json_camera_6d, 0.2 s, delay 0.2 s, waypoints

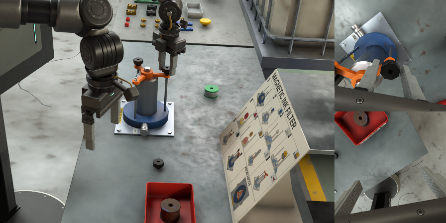R -151 46 1168, -5 85 53, -38 47 -79, 110. L 0 -141 1641, -5 85 53, 68 42 -60, 40. Base. Camera 947, 5 -85 -53
{"right": {"position": [-0.151, 0.046, 1.168], "rotation": [0.923, 0.243, -0.297, -0.380, 0.473, -0.795], "gripper": 0.110}, "left": {"position": [0.000, -0.141, 1.641], "rotation": [0.734, -0.326, 0.595, 0.677, 0.420, -0.605], "gripper": 0.040}, "base": [0.000, 0.000, 0.000]}

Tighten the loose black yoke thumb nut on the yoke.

{"right": {"position": [-0.151, 0.046, 1.168], "rotation": [0.923, 0.243, -0.297, -0.380, 0.473, -0.795], "gripper": 0.110}, "left": {"position": [0.000, -0.140, 1.641], "rotation": [-0.213, -0.526, 0.824, 0.976, -0.069, 0.209], "gripper": 0.040}, "base": [0.000, 0.000, 0.000]}
